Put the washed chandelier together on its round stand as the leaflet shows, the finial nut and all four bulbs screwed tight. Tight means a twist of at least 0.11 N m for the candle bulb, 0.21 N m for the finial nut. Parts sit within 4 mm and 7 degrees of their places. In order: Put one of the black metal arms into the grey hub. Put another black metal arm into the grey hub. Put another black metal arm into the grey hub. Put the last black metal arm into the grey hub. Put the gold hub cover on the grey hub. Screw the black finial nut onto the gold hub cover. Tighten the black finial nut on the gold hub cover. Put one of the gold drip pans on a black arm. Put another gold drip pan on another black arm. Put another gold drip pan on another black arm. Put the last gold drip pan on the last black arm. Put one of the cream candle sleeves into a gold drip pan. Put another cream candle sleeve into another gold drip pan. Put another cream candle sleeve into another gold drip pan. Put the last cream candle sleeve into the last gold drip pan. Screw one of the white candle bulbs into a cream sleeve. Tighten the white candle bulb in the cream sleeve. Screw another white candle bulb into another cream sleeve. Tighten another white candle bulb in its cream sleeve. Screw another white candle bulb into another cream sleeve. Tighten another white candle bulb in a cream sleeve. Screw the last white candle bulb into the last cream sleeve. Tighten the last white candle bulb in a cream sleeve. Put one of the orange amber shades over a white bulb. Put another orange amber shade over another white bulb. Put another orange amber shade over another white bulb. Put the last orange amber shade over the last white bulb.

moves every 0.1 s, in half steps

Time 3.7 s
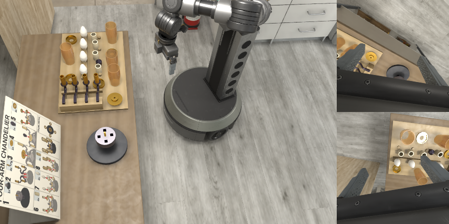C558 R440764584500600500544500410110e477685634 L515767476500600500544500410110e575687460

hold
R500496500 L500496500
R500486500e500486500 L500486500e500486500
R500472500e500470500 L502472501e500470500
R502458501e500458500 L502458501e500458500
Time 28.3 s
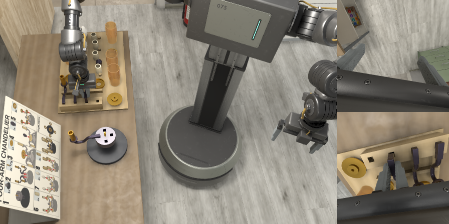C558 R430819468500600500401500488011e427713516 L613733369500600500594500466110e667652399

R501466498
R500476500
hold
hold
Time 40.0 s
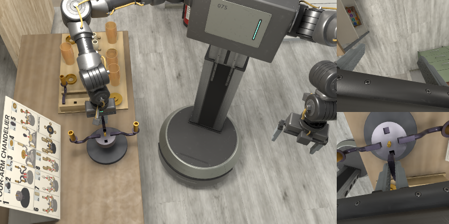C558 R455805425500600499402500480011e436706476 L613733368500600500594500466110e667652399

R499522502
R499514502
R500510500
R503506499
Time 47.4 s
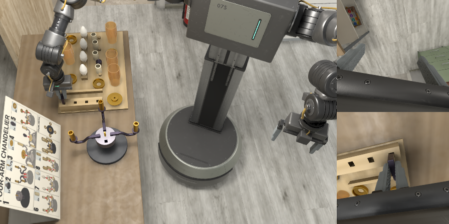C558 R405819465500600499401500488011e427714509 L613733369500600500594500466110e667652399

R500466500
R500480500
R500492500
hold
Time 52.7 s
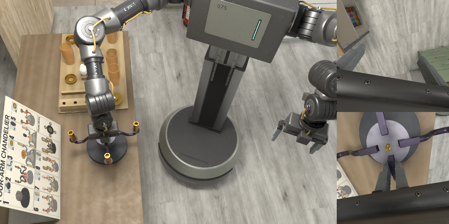C558 R459813406500600501598500520011e449712457 L613733368500600500594500466110e667653399

R502510501
R502510501
R500510500
R500508500
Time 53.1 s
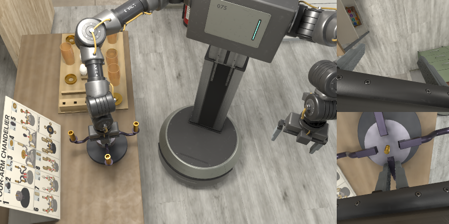C558 R459815406500600501598500520011e450714457 L613733369500600500594500466110e667653399

hold
hold
hold
R499500502500500500515
hold
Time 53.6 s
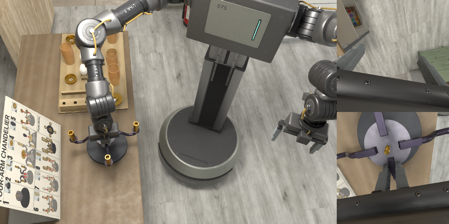C558 R459815406500600501598500520019e450714457 L613733369500600500594500466110e667653399

hold
hold
R500484500
R500458500
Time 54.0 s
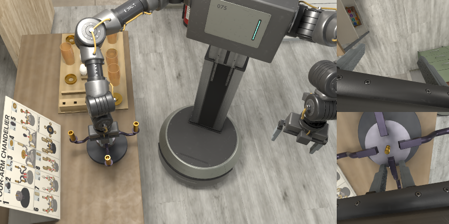C558 R459813406500600501598500520026e449713457 L613733368500600500594500466110e667653399

R504432506500498500524
R510418518500496500500e479442521
R517432536500482500500
R523468556500456500500
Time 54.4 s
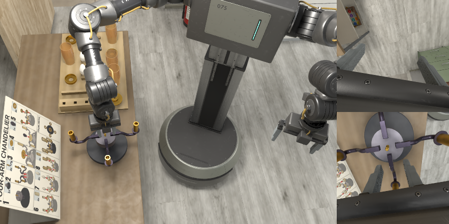C558 R461799411499600501596500529049e445703462 L613733368500600500594500466110e667653399

R526504569500436500500
R524522572501430498500
R520530573501432498500
R516530575501430498500e479506537
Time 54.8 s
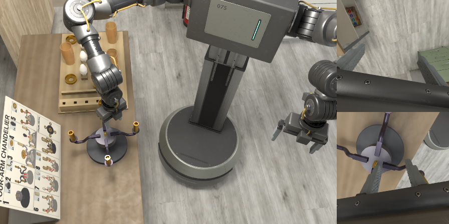C558 R466804426500600500570500571050e440703470 L613733368500600500594500466110e667653399

R513530574500432500500e479504537
R507528573500432500500e481510537
R505530577501430498500e476524548
R501530575501430498500e475530555 Le500502500
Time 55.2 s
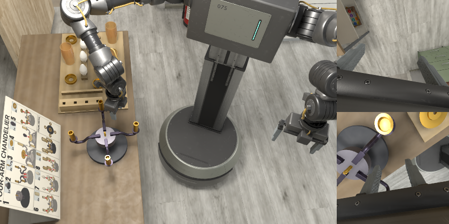C558 R467810441500600500527500596050e435706479 L614733368500600500594500466110e667653399

R499532576500430500500
R495530575500430500500
R492530576500430500500
R489528574500430500500e481530571
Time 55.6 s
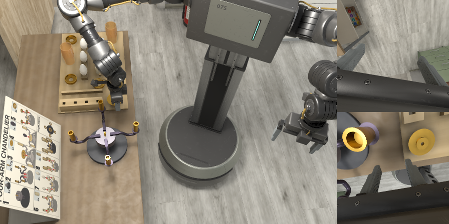C558 R466816457500600500478500597050e431711490 L613733368500600500594500466110e667653399

R484530574500432500500
R478530573500432500500
R476532568500436500500
R480534555500446500500e494524561
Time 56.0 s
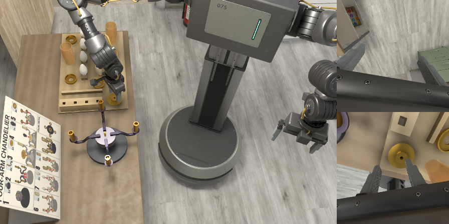C558 R462823471500600500436500577050e428715505 L613733369500600500594500466110e667653399

R485536537500464500500
R493538521500482500500
R497530507
R500516500
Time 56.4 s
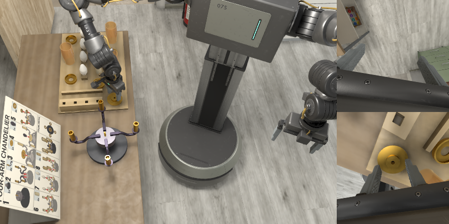C558 R460829475500600500427500569050e428720510 L613733369500600500594500466110e667653399

hold
hold
hold
R502512501
R502524501
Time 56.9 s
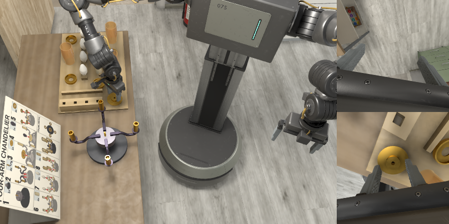C558 R460830475500600500427500569050e428721510 L613733369500600500594500466110e667653399

R502528501
R500522500
R500514500
hold
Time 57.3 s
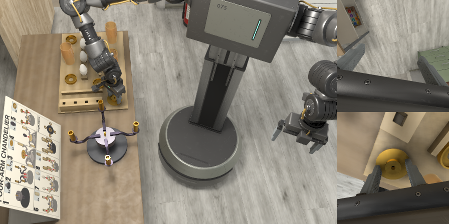C558 R460835475500600500427500569050e429723508 L613733368500600500594500466110e667653399

hold
R500500500500500500470
R500500500
hold
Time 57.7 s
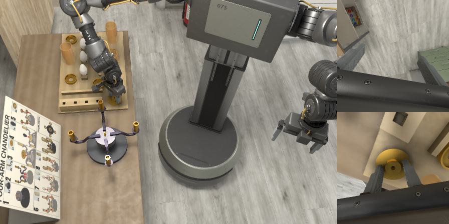C558 R461835475500600500427500569033e429723508 L613733369500600500594500466110e667653399

hold
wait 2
R500496500
R500482500
R500466500
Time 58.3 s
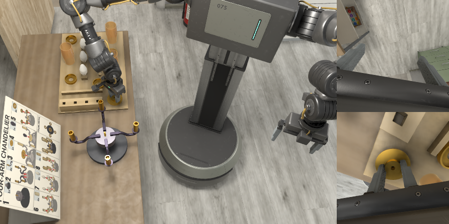C558 R460834475500600500427500569031e429723509 L613733368500600500594500466110e667653399

R502458501
R502458501
R500472500
hold
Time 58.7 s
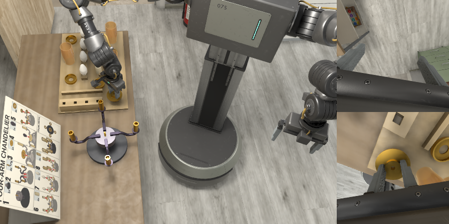C558 R461826475500600500427500569031e428719511 L613733369500600500594500466110e667653399

hold
R500500500
R503498497
R517490481
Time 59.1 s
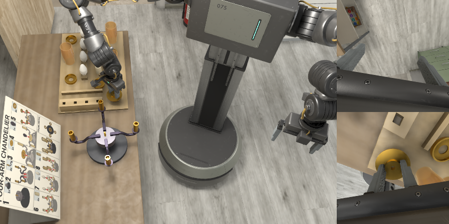C558 R461826475500600500427500569031e428719511 L613733368500600500594500466110e667653399

R532480458
R547470435e511492417
R553464421e515486404
R547458411e521478400
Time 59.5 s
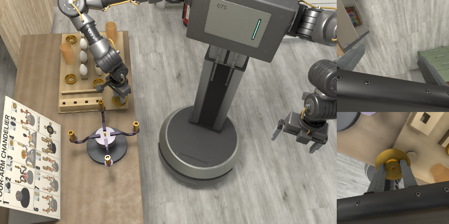C558 R469821463500600500427500569031e430718496 L613733369500600500594500466110e667653399

R533456407
R519454405
R506454404
R491454404
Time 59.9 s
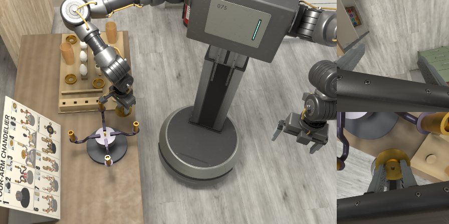C558 R473812444500600500427500569031e435713480 L613733369500600500594500466110e667653399

R476454406
R461456412
R447458417e513470471
R439462426e513472475
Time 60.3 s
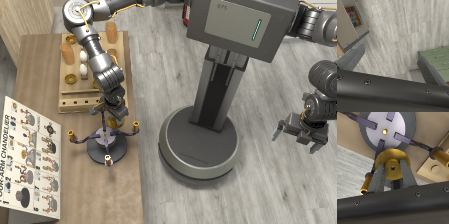C558 R466803425500600501427500569031e439707472 L613733368500600500594500466110e667653399

R442470439e509478480
R457492459e510494483
R479516479e507506485
R491524491
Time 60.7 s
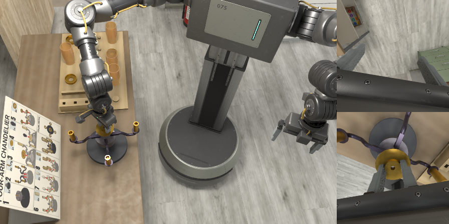C558 R457801416500600500427500569031e441705468 L613733368500600500594500466110e667653399

R498520499
R499514502
R501510503
R502506501
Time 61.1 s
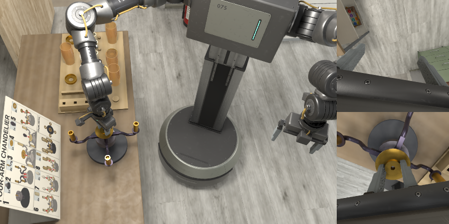C558 R457805416500600500427500569031e441707467 L613733369500600500594500466110e667653399

hold
R500500500
hold
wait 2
R500500500
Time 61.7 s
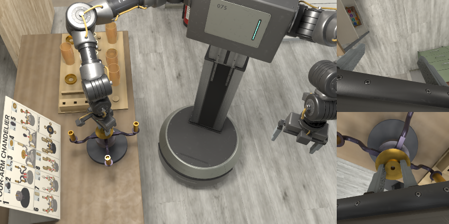C558 R457805416500600500427500569031e442707467 L613733369500600500594500466110e667653399

R500504500
R502508501
R502510501
R500510500
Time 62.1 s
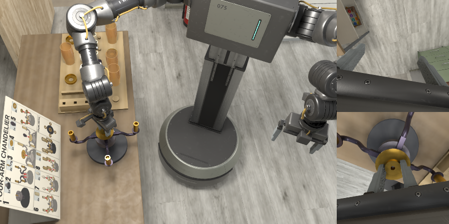C558 R457807416500600500427500569031e442708467 L613733368500600500594500466110e667653399

R500510500
R500508500
R502508501
R500510500
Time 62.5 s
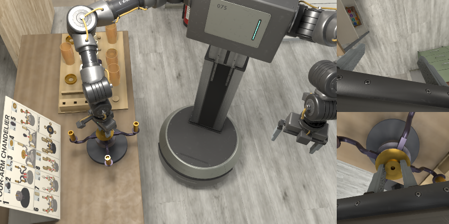C558 R457809416500600500427500569031e442710467 L613733368500600500594500466110e667653399

R499510502
R499508502
R500508500
R500508500
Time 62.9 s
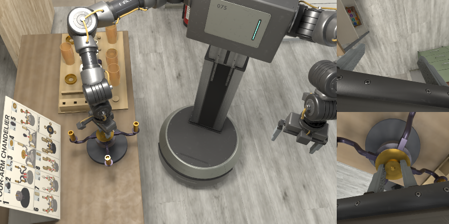C558 R457811416500600500427500569031e442711466 L613733369500600500594500466110e667653399

hold
hold
R500500500500500500515
hold
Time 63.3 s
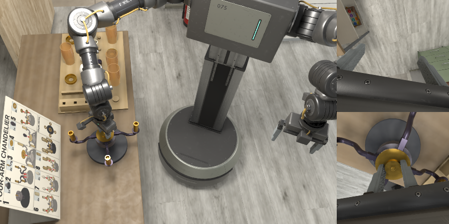C558 R457812416500600500427500569039e442711466 L613733369500600500594500466110e667653399

hold
hold
R501496503
R501472503
R500440500
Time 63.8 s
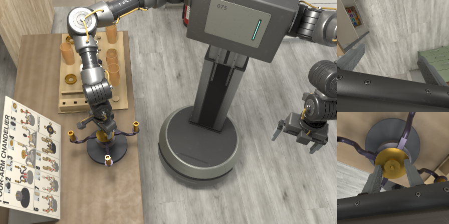C558 R457810416500600500427500569046e442710467 L613733368500600500594500466110e667653399

R498410499500500500503
R493400506500498500500
R465412519500492500500
R436440535500482500500e474458552
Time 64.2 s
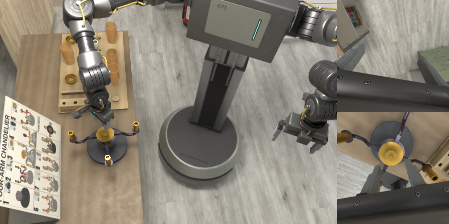C558 R454791417499600499426500567049e439700472 L614733368500600500594500466110e667653399

R411474546501474498500e471476559
R402496552501470498500e474492558
R397508554502468501500e478498554
R400510556499466502500
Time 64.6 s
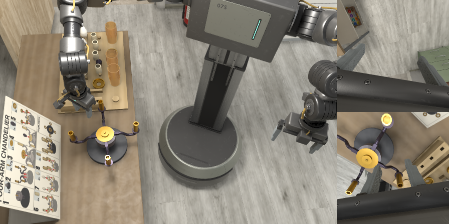C558 R435789428500600500414500550049e433697484 L613733369500600500594500466110e667653399

R409508560499466502500
R416508570500468500500
R422510581502468501500
R431512590500468500500
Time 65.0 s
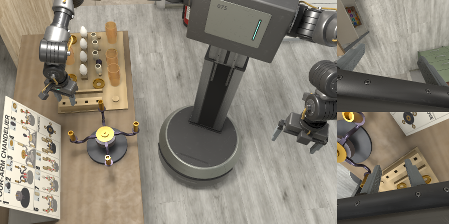C558 R417790442500600500404500529049e429698497 L613733368500600500594500466110e667653399

R444512595500466500500
R456512603500466500500
R469512607499466502500
R480512612499468502500
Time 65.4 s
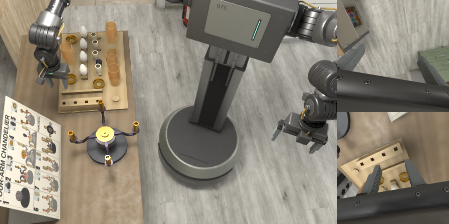C558 R407793462500600499400500505049e427700515 L613733368500600500594500466110e667653399

R491512612502468501500
R502512613502468501500
R517512609500466500500
R533514607500466500500
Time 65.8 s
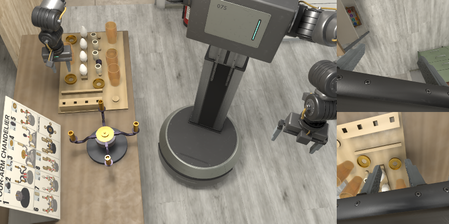C558 R407796486500600500402500481049e429706538 L613733368500600500594500466110e667653399

R544512601500468500500e531530606 Le500498500
R556510600500468500500e535518601
R566508593502468501500e539496594
R572508587500468500500e540484586
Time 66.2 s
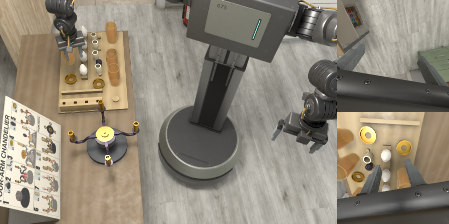C558 R418798506499600499409499459049e436710560 L613733369500600500594500466110e667653399

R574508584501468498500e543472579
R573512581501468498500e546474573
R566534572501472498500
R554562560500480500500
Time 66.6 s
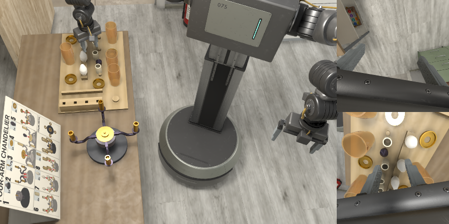C558 R433802523500600500421500439049e445705575 L613733369500600500594500466110e667652398

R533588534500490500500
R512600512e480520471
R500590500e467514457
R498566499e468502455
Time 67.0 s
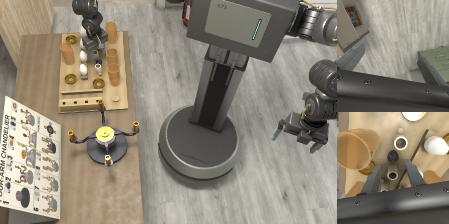C558 R437821527500600500423500436049e443708571 L613733369500600500594500466110e667653399

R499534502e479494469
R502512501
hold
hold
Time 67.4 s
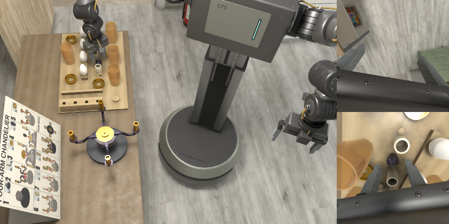C558 R437825527500600500423500436049e440707567 L613733369500600500594500466110e667652399

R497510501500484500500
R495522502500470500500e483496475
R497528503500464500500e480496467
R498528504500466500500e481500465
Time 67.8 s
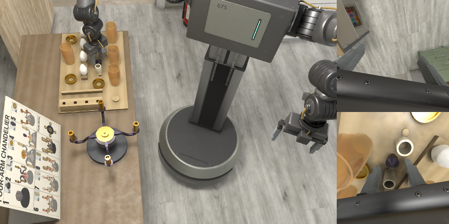C558 R436829528500600500435500424049e437707562 L613733369500600500594500466110e667653399

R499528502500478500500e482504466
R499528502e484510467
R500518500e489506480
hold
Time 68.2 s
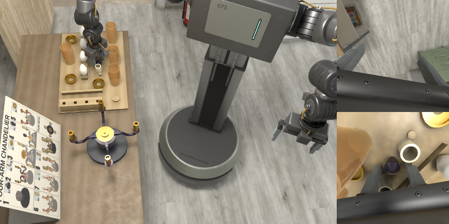C558 R436834528500600500443500418049e434708556 L613733369500600500594500466110e667653399

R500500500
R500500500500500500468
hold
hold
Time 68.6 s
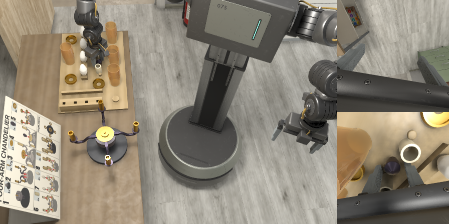C558 R436834528500600500443500418038e434708556 L613733369500600500594500466110e667653399

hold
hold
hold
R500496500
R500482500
